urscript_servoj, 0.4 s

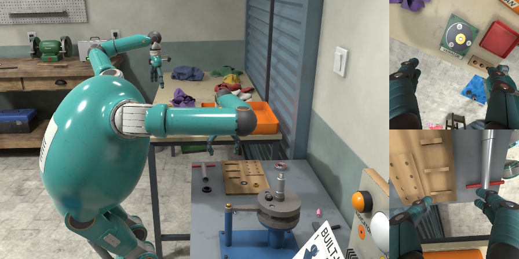R joints 103 52 -73 109 -92 87 104, 459 -81 79, -1 0 -100, -91 42 1, 82, tips 0 -51 145, 12 49 147, -12 48 146. L joints 125 122 -87 109 -72 100 -75, 362 499 252, 1 0 -100, 0 -100 0, 126, tips 0 75 145, 12 -74 147, -12 -74 147. Torso joints 397. Base. Camera -145 -1251 726, 35 86 -38, 92 -39 -2
servoj([1.7938, 0.9101, -1.2747, 1.9017, -1.6051, 1.5229, 1.8201]) # right
rq_move(88) # right
set_thumb([0.000, -0.051, 0.145]) # right
set_index([0.012, 0.049, 0.147]) # right
set_middle([-0.012, 0.048, 0.146]) # right
servoj([2.1811, 2.1227, -1.5189, 1.8964, -1.2643, 1.7411, -1.3102]) # left
rq_move(0) # left
set_thumb([0.000, 0.075, 0.145]) # left
set_index([0.012, -0.074, 0.147]) # left
set_middle([-0.012, -0.074, 0.147]) # left
set_torso([0.397])
set_base([0.000, 0.000, 0.0000])

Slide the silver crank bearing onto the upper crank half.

servoj([1.8052, 0.8997, -1.2570, 1.5037, -1.5827, 1.5369, 1.4120]) # right
rq_move(114) # right
set_thumb([0.000, -0.045, 0.145]) # right
set_index([0.012, 0.040, 0.146]) # right
set_middle([-0.012, 0.039, 0.146]) # right
set_base([0.000, 0.000, 0.0002])
